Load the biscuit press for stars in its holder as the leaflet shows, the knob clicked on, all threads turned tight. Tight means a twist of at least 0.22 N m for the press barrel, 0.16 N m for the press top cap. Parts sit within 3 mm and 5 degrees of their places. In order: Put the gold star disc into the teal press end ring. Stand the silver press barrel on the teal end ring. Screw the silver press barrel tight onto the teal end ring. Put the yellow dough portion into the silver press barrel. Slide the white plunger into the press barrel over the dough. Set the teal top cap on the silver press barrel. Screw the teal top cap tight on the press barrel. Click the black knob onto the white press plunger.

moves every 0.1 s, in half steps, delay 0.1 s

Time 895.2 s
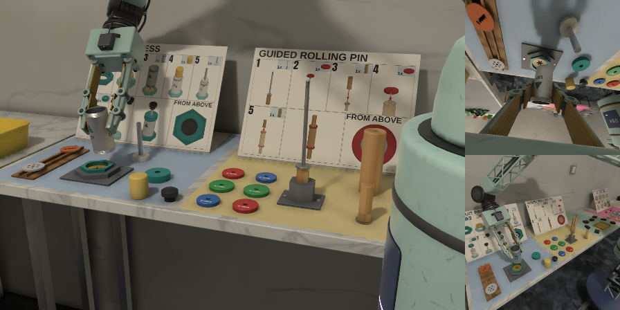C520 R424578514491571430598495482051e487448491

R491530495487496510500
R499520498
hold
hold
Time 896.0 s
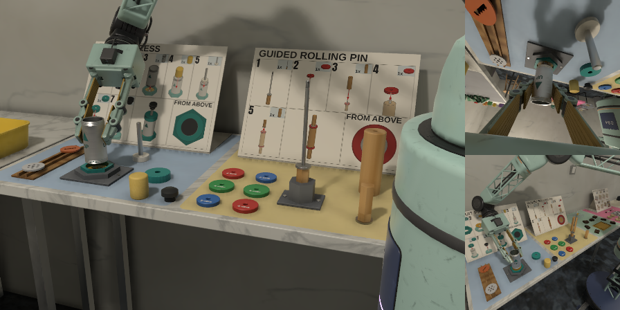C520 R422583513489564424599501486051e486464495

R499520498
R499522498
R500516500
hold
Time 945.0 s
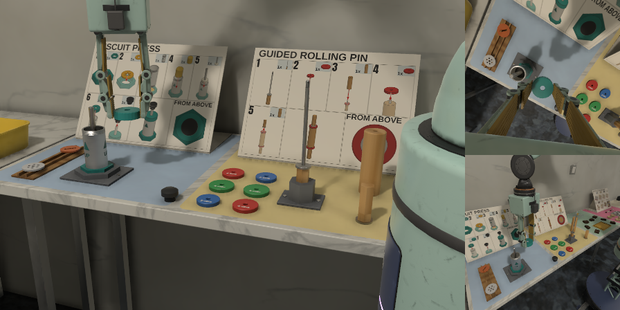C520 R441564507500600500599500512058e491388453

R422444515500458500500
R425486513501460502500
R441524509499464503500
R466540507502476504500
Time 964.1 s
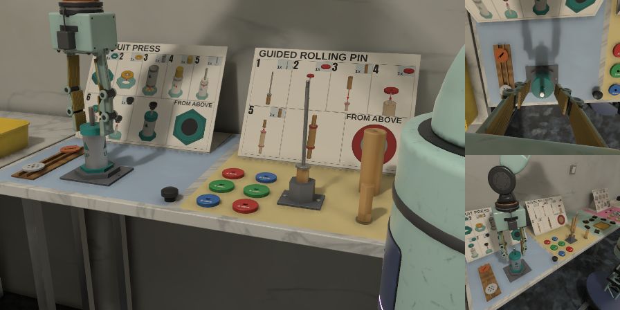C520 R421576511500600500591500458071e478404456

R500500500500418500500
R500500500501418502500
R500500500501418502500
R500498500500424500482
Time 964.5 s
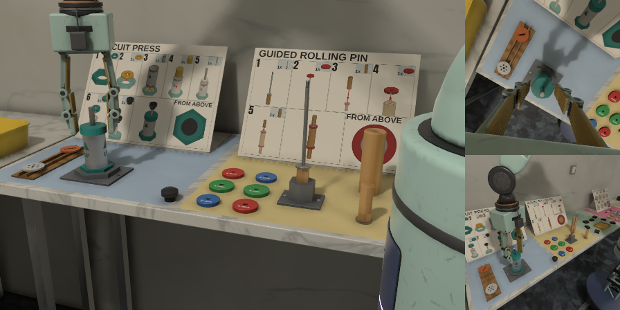C520 R421576511500600500598500518071e478403456

R500500500500452500500
R500500500500482500500
R502500499500498500500
hold
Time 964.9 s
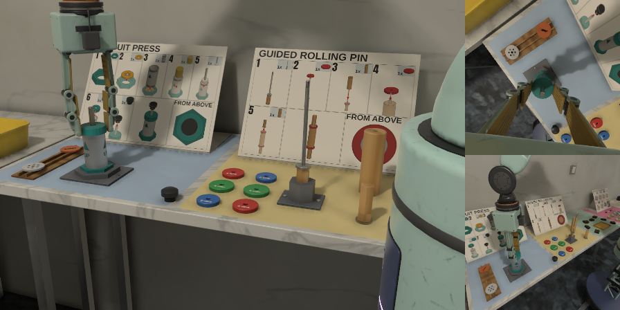C520 R421576511500600500585500552059e478403456

hold
R500500500500534500490
R500500500500570500500
R500500500500586500500
R500500500499584498500
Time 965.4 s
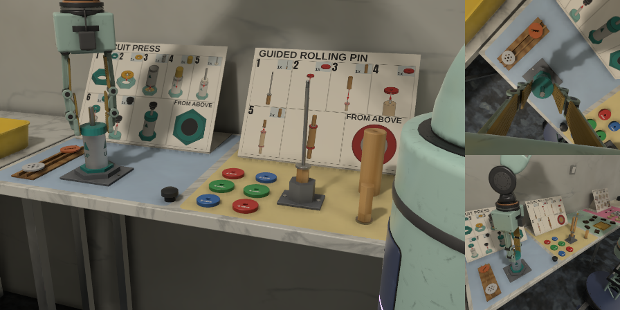C520 R422576511499600500595501530059e478403456

R500500500499584498500
R500500500500584500500
R500500500500584500500
R500500500499584498500
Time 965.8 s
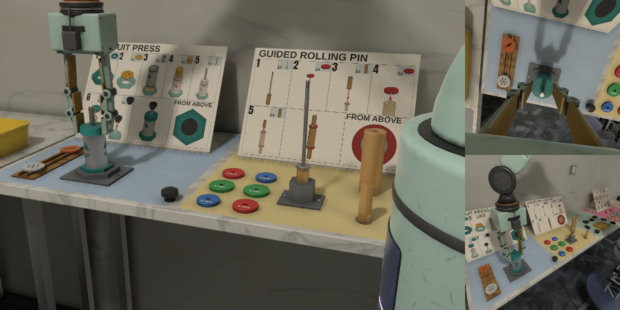C520 R421576511499600500595501469059e478403456

R500500500499586498500
R500500500500586500500
R500500500500584500500
R500500500499584498500
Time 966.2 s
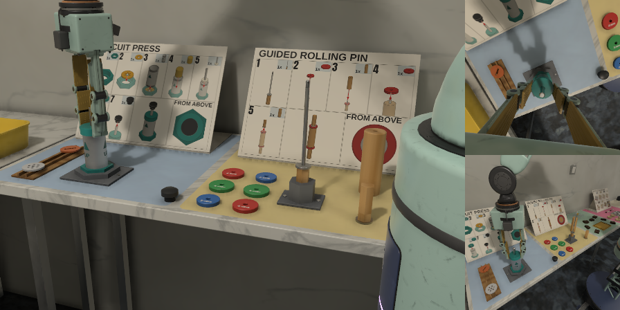C520 R421576511499600500559501419059e478403456

R500500500499584498500
R502500499500584500500
R502500499498586501500
R502500499498586501500
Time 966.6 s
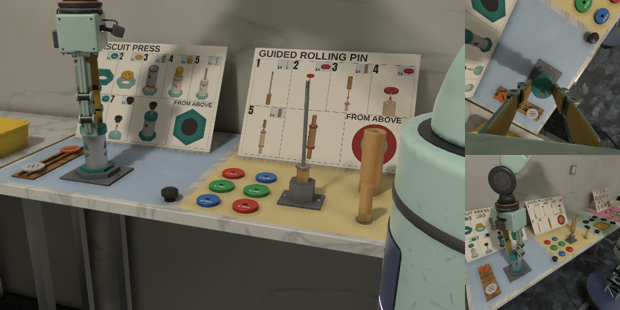C520 R421576511500600501501501400059e478403456

R500500500497584499500
R500500500499584498500
R500502500500586500500
R500500500500584500500
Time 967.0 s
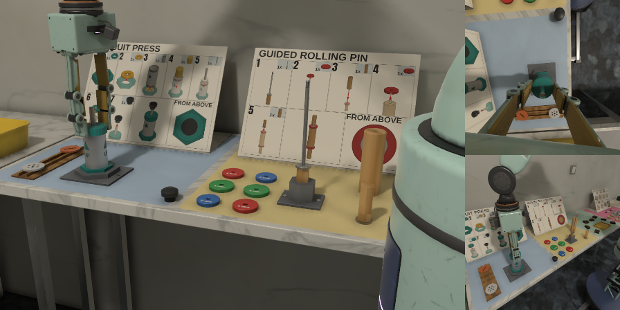C520 R421576511500600500442500418059e478404456

R500500500500584500500
R500500500500584500500
R502500499500584500500
R502500499500586500500
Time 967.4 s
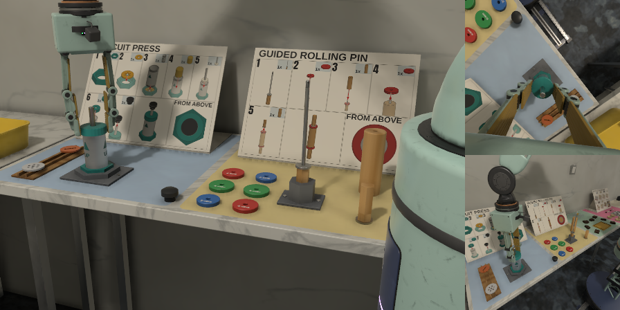C520 R421576511500600500406500467059e478404456

R500500500500586500500
R500500500500584500500
R500500500500584500500
R502500499500584500500
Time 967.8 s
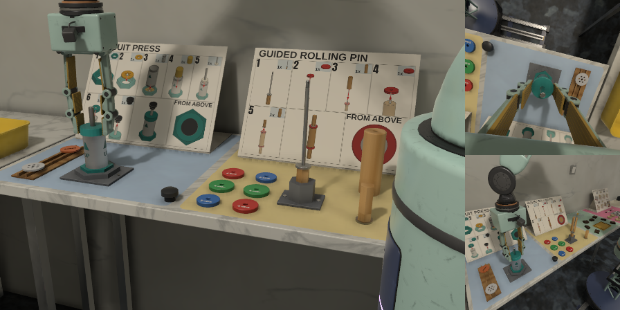C520 R421576511500600500404500529059e478404456

R499500498500584500500
R499500498500584500500
R499500498500584500500
R500500500500584500500
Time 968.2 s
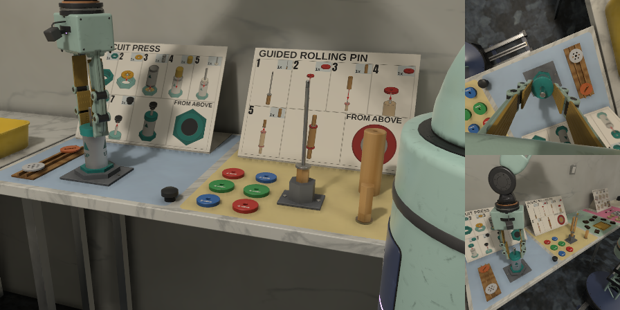C520 R422577511500600500439500579059e478404456

R500500500500586500500
R500500500500586500500
R502500499500584500500
R500500500500582500500
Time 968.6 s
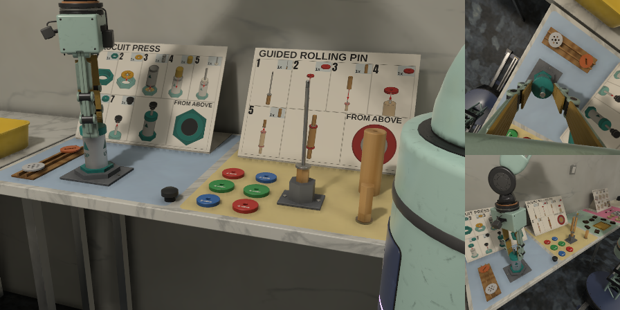C520 R421577511500600500497500600059e478404456

R500500500500568500500
R499500498500552500512
R500500500500528500500
R500500500500510500500
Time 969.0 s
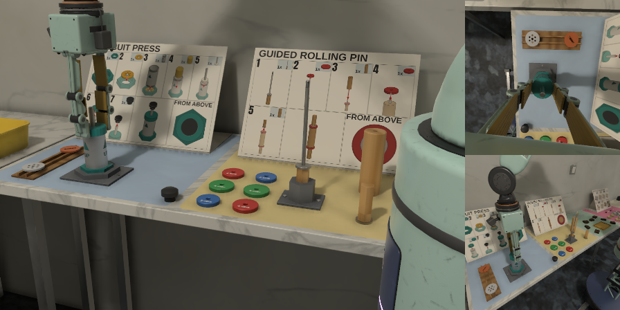C520 R422577511500600500546500589060e478404456

hold
R500500500500494500500
R500500500500464500500
R500500500500434500500
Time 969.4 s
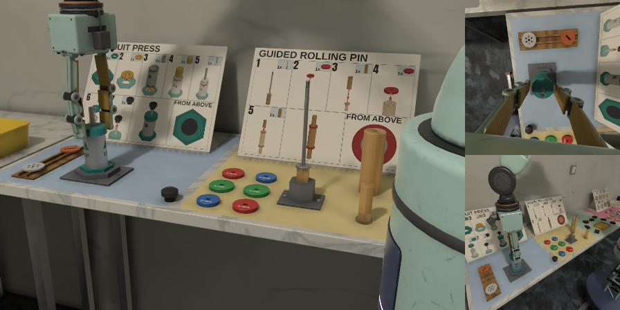C520 R422577511500600500549500587071e478404456

R500500500500420500500
R500500500500416500500
R500500500500416500500
R500500500500416500500
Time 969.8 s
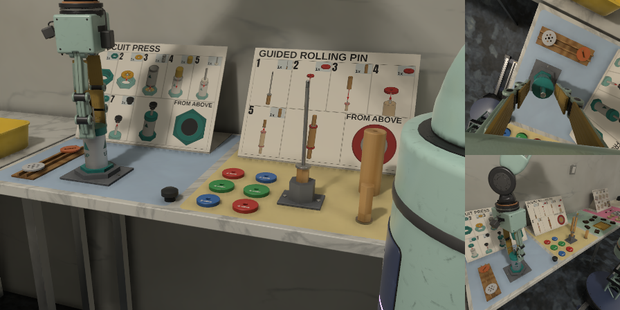C520 R422577511500600500497500600071e478404456

R500500500500416500500
R500500500500418500500
R500500500500418500500
R500500500500418500500
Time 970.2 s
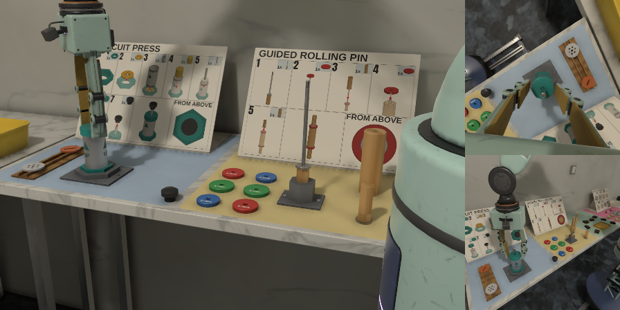C520 R422577511500600500440500580071e478404456

R500500500500416500500
R500500500500416500500
R500500500500416500500
R500500500500418500500
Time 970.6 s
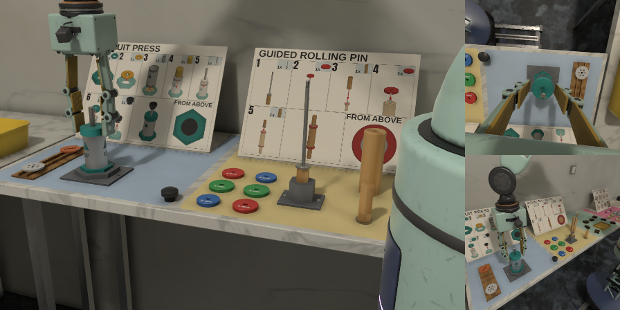C520 R422577511500600500405500531071e478404456

R500500500500418500500
R500500500500416500500
R500500500500416500500
R500500500500424500482
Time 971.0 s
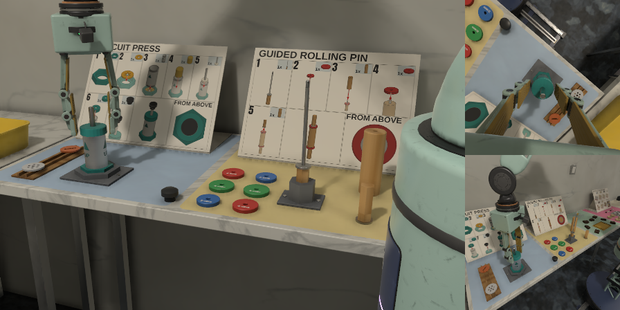C520 R421577511500600500405500470071e478404456

R500500500500452500500
R500500500500482500500
hold
hold
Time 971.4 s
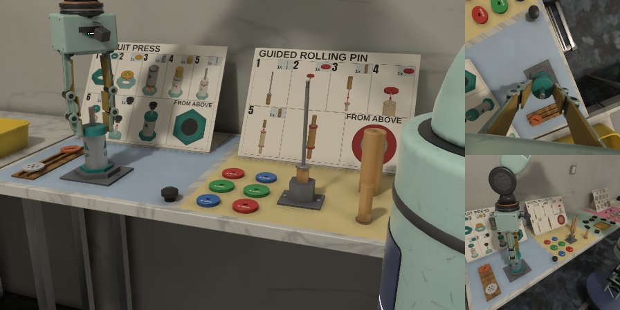C520 R421577511500600500422500438059e478404456

hold
R500500500500532500490
R500500500500564500500
R499500498500578500500
R497500499500578500500
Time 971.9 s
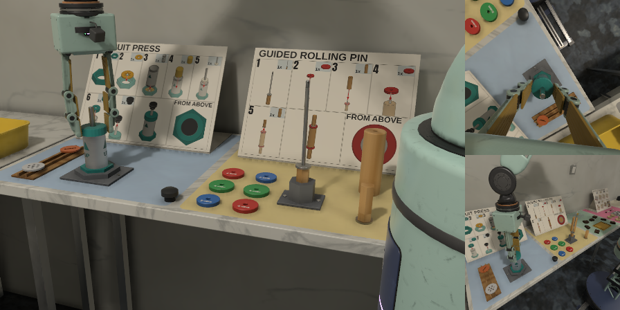C520 R421577511500600500410500457058e478404456

R497500499500578500500
R498500501500580500500
R500500500498578501500
R500500500498578501500
